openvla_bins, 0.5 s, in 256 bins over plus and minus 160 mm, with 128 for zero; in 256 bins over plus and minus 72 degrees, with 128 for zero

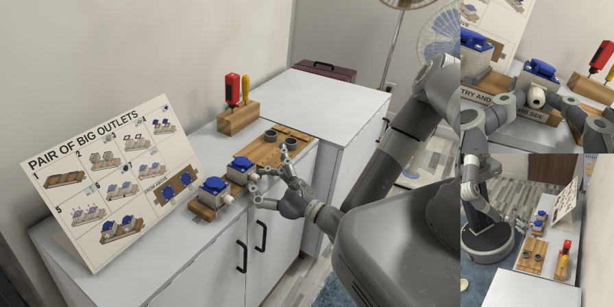R 84 76 965, -74 -40 54, 63 -69 34, 26, tips 0 -28 176, 30 120 161, 0 22 179, -30 118 163. Base. Camera 674, -1 -81 -58

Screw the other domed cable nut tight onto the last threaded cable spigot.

127 128 129 129 129 127 11 128 136 127 128 128 128 128 119 126 128 129 127 128 128 128
